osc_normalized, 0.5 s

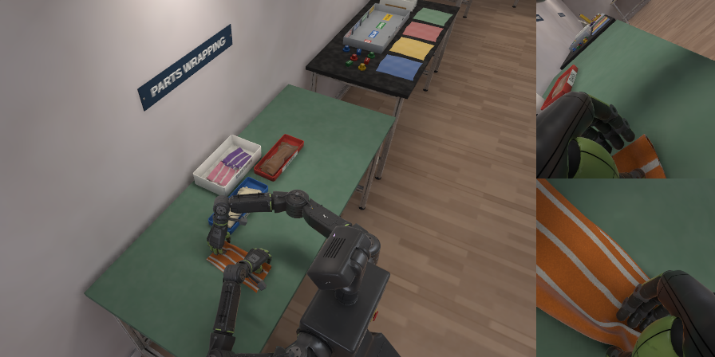R 578 -111 25, 1 -31 -95, -8 95 -31, 29, tips 15 25 124, 21 69 126, 4 69 125, -12 69 121, -28 71 109. L 389 -118 24, -1 -31 -95, 3 95 -31, 30, tips 15 -24 125, 21 -69 125, 4 -69 125, -13 -69 122, -28 -71 109. Base. Camera -75 551 1407, 37 -57 -73, -84 -53 -1

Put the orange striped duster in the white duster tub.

[0.003, -0.039, 0.008, 0.000, 0.000, 0.000, 0.39, 0.000, 0.000, 0.000, 0.000, 0.000, 0.000, 0.000, 0.000, 0.000, 0.000, 0.000, 0.000, 0.000, 0.000, 0.000, -0.001, -0.038, 0.006, 0.000, 0.000, 0.000, 0.38, 0.000, 0.000, 0.000, 0.000, 0.000, 0.000, 0.000, 0.000, 0.000, 0.000, 0.000, 0.000, 0.000, 0.000, 0.000, 0.000, 0.000, 0.000]
